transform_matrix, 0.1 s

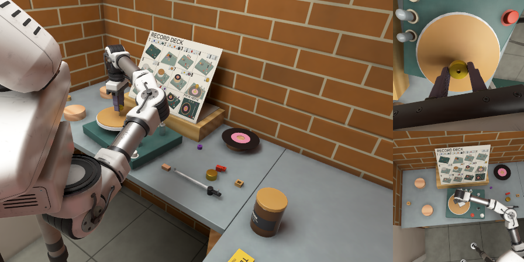R 329 619 152, 0 0 -100, -41 -91 0, 35. Base. Camera 370 -495 719, 23 82 -52, 97 -22 8
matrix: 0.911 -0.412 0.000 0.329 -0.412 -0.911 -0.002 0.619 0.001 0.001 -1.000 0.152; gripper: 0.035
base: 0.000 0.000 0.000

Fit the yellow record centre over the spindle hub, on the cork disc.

matrix: 0.911 -0.412 -0.012 0.328 -0.412 -0.911 0.000 0.620 -0.011 0.005 -1.000 0.149; gripper: 0.000
